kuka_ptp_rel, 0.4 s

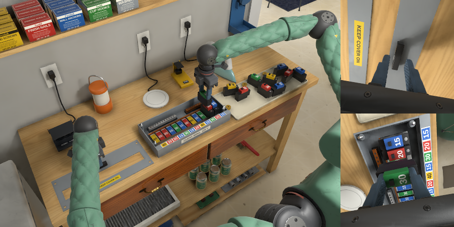R joints 120 24 -104 103 -64 83 -14, 696 46 148, 0 -1 -100, -100 4 0, 41. L joints 126 73 -122 100 -80 91 -68, 713 588 53, 0 0 -100, 100 -4 0, 28. Torso joints 511. Base. Camera -67 719 1066, 59 -37 -72, -56 -83 -3

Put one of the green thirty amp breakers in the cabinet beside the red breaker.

R: PTP_REL {A1 -3.02, A2 -0.78, A3 -2.07, A4 1.80, A5 -3.53, A6 -3.68, A7 2.01}
R: GRIP(32.1)
L: PTP_REL {A1 0.01, A2 0.04, A3 0.00, A4 0.05, A5 -0.02, A6 0.00, A7 0.02}
